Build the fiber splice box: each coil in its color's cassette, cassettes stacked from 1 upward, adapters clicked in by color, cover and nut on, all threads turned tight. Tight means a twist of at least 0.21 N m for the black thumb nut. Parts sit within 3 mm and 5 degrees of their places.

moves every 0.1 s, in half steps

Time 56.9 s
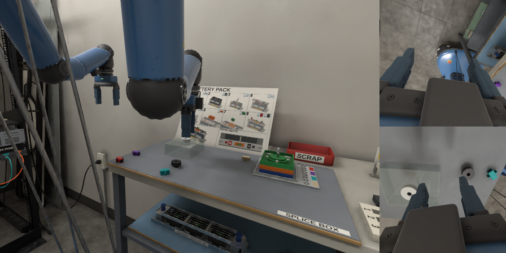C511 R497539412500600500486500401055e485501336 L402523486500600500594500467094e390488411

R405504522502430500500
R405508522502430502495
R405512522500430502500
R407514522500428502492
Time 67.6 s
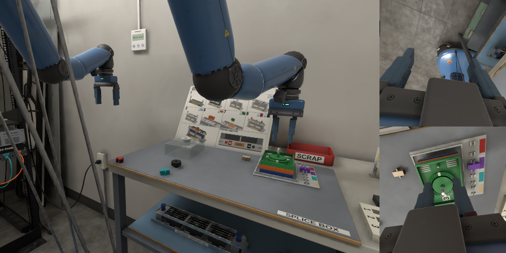C511 R572539403500600500588500452036e512494351 L402523486500600500594500467094e390488411

R422508551
R425522548500502500500
R431536545502504500500
R452546530
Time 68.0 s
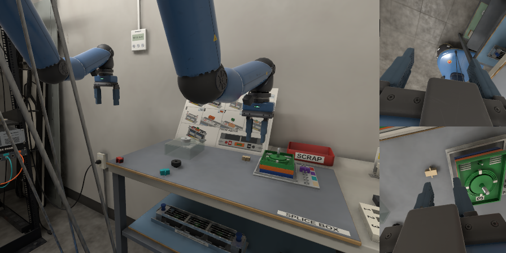C511 R555544414501600500587499450036e505495352 L402523486500600500594500467094e390488411

R473548518
R486540508
R495526503
R500510500500500500500
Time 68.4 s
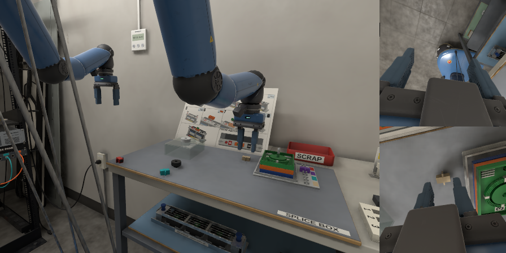C511 R551553416500600500587500450036e503496352 L402523486500600500594500467094e390488411

hold
hold
R500514500
R500528498
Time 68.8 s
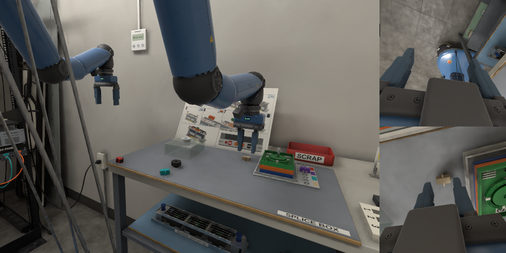C511 R551554416500600500587500450036e503496352 L402523486500600500594500467094e390488411

R500530498
R502524498
R500512500
hold
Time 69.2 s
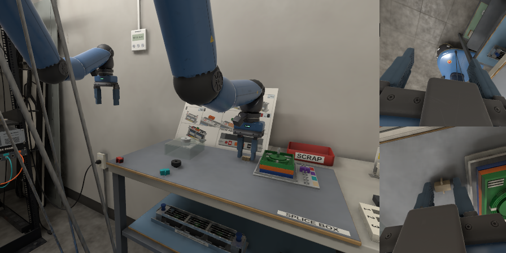C511 R552559416500600500587500450036e503496352 L402523486500600500594500467094e390488411

hold
R500498498500500500480
R500500498
hold
hold
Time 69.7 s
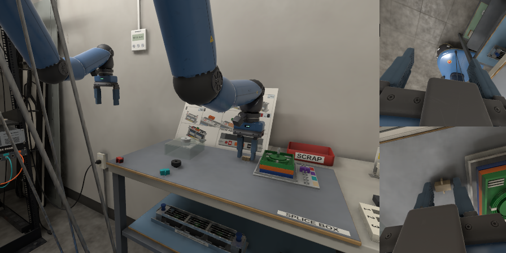C511 R551559416500600500587500450036e503496352 L402523486500600500594500467094e390488411

hold
hold
hold
hold
R500484500
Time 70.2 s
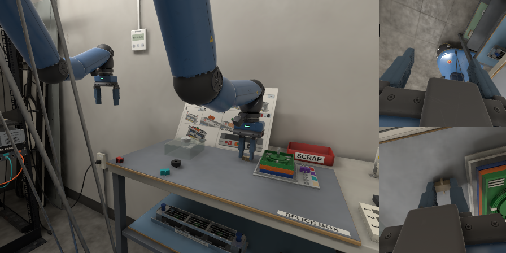C511 R551559416500600500587500450026e503496352 L402523486500600500594500467094e390488411

R500468498
R505444493
R513426482
R524424466500498500500
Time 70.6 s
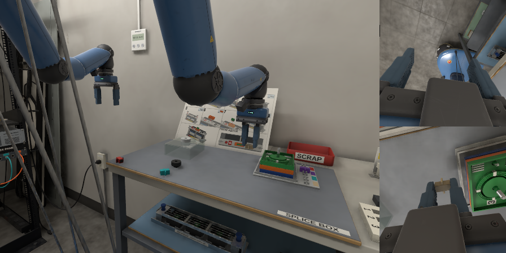C511 R554546413501600500587500450026e503496351 L402523486500600500594500467094e390488411

R535434449
R546452435500498502500
R552470426
R554486422498498500500
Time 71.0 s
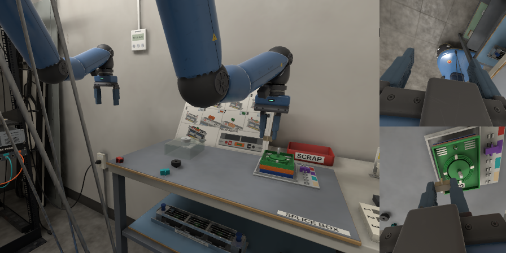C511 R564536399499600501588501452026e506496347 L402523486500600500594500467094e390488411

R554498422498496498500
R554510424
R552522426498498500500
R546540433498498500500
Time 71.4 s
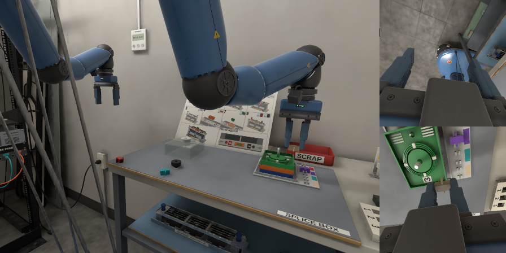C511 R576540382500600500589500454026e508497342 L402523486500600500594500467094e390488411

R540554444500498500500
R527558462
R514554480
R503540492
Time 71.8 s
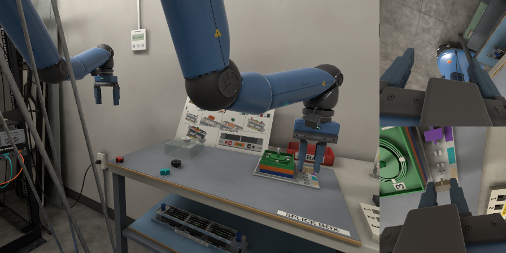C511 R581552375499600500589501454026e509497340 L402523486500600500594500467094e390488411

R500524498
R500510500
hold
hold
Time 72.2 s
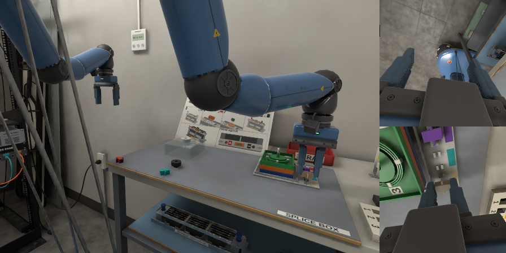C511 R581554375500600500589500454026e509497339 L402523486500600500594500467094e390488411

R500506500500498500500
R500512500
R500516500
R500518500
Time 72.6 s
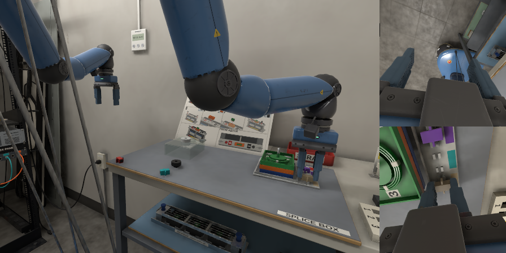C511 R581557375500600500589500455026e509497339 L402523486500600500594500467094e390488411

R500522500
R500526500
R500538500
R500544500
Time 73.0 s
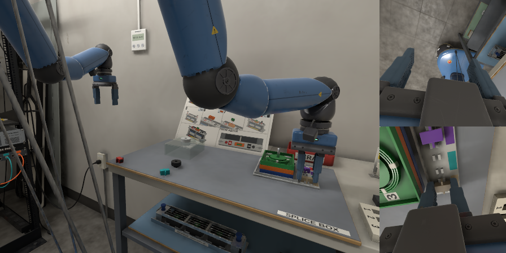C511 R581559375501600501589499455027e510497340 L401523485501600500594500467094e390488411

R500542500
hold
R498526500
R500512500
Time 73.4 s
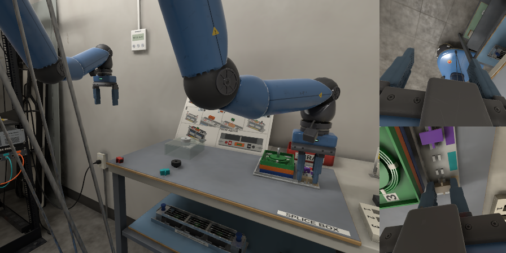C511 R581559375500600500589500455026e510497340 L401523486500600500594500467094e390488411

R500500500
R500490500
R500488500
R498488500
